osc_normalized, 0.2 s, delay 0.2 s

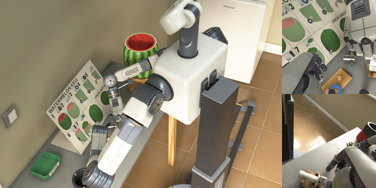R 375 63 96, -20 -17 -97, -67 74 0, 9, tips 15 29 124, 15 64 126, 6 44 74, -10 40 66, -21 39 60. L 384 203 94, -6 -34 -94, -98 19 0, 28, tips 16 -17 106, 16 -77 107, 6 -43 75, -10 -40 67, -22 -39 60. Base. Camera -601 969 1593, 49 -52 -70, -76 -65 -5

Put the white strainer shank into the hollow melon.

[-0.003, 0.005, -0.079, 0.002, -0.013, 0.002, 0.81, 0.000, 0.000, 0.000, 0.000, 0.000, 0.000, 0.000, 0.000, 0.000, 0.000, 0.000, 0.000, 0.000, 0.000, 0.000, 0.000, 0.000, 0.000, 0.000, 0.000, 0.000, 0.42, 0.000, 0.000, 0.000, 0.000, 0.000, 0.000, 0.000, 0.000, 0.000, 0.000, 0.000, 0.000, 0.000, 0.000, 0.000, 0.000, 0.000, 0.000]
